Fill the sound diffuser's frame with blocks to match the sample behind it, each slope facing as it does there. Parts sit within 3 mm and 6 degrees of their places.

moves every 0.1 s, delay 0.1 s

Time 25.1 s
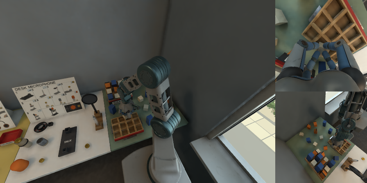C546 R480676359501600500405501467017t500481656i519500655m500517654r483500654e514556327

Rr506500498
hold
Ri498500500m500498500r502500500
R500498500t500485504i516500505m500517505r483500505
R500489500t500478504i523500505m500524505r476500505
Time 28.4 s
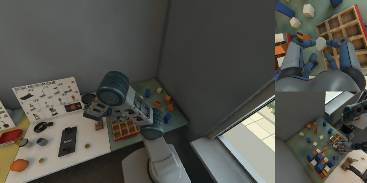C546 R470673355543582539439558446050t500465658i534500657m500534658r465500658e478563313

R505511504
R507514506
R507513506
R506510505499501500500
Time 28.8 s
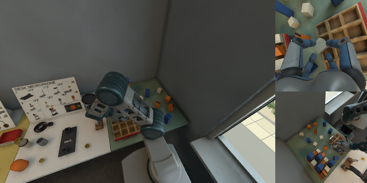C546 R472677356543582539439558445050t500465658i534500657m500534658r465500658e477565314

R504507504t500506500i494500500m500494500r505500500
R502504502500500500500i490500500
R501502501t500506500i495500500r505500500
Rt500506500i495500500m500494500r505500500
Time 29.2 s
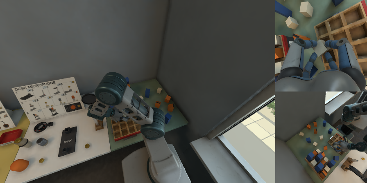C546 R473680358543582538439558446041t500470658i528500658m500530658r469500658e476566316

Ri499500500r505500500
Rt500502499i497500499m500498499r502500499
R500501500t500504498i492500497m500494497r506500497
Rt500504497i490500496m500493496r508500496
